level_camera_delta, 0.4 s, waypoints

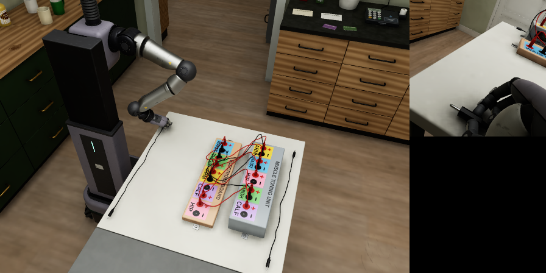R -186 1183 1308, 15 88 45, 95 0 -32, 0, tips 15 30 90, 15 48 92, 5 37 54, -8 34 49. Base. Camera 1185, 0 69 72, 100 -1 0

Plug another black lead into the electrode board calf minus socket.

R519450474500500500499t502511493i503487492m500500498r500501498 B500500500
